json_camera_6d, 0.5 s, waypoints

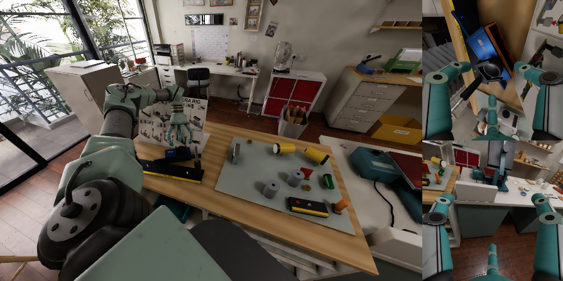R 570 466 62, 56 -29 77, 74 61 -30, 142, tips 0 -82 147, 71 41 147, -71 41 147. L -160 4 736, 4 97 22, -27 -20 94, 86, tips 0 51 147, 44 -25 147, -44 -26 146. Base. Head 42 41. Camera 596, 0 -75 -66
{"right": {"position": [0.570, 0.466, 0.062], "rotation": [0.379, -0.740, -0.556, 0.736, 0.605, -0.304], "gripper": 0.142, "thumb": [0.000, -0.082, 0.147], "index": [0.071, 0.041, 0.147], "middle": [-0.071, 0.041, 0.147]}, "left": {"position": [-0.160, 0.004, 0.736], "rotation": [-0.962, 0.101, -0.253, -0.269, -0.202, 0.942], "gripper": 0.086, "thumb": [0.000, 0.051, 0.147], "index": [0.044, -0.025, 0.147], "middle": [-0.044, -0.026, 0.146]}, "base": [0.000, 0.000, 0.000], "head": [0.728, 0.720]}

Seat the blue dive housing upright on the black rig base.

{"right": {"position": [0.571, 0.466, 0.062], "rotation": [0.379, -0.739, -0.556, 0.736, 0.606, -0.303], "gripper": 0.142, "thumb": [0.000, -0.082, 0.147], "index": [0.071, 0.041, 0.147], "middle": [-0.071, 0.041, 0.147]}, "left": {"position": [-0.161, 0.043, 0.746], "rotation": [-0.962, 0.101, -0.253, -0.269, -0.205, 0.941], "gripper": 0.087, "thumb": [0.000, 0.051, 0.147], "index": [0.044, -0.025, 0.147], "middle": [-0.045, -0.026, 0.146]}, "base": [0.000, 0.000, 0.000], "head": [0.728, 0.720]}
